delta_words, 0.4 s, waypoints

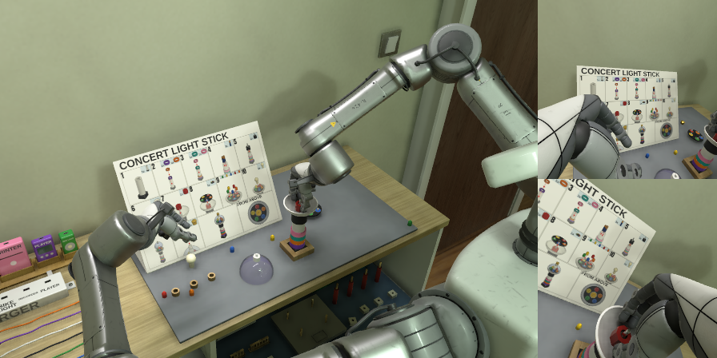R 102 805 1005, -1 100 7, -30 -7 95, 29, tips 15 29 135, 26 73 135, 7 73 136, -11 44 71. L -157 740 815, 62 71 33, 46 0 -89, 13, tips 15 -30 134, 16 -71 135, 7 -47 80, -11 -43 71. Base. Camera 986, 2 59 81, 100 -3 0

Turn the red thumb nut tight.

R right 2 tipnear 1 ccw 48 open 1t500500500m500499500r500500500 L right 0 tipaway 0 close 1t500500500i500501500m500500500r500500500 B500500500
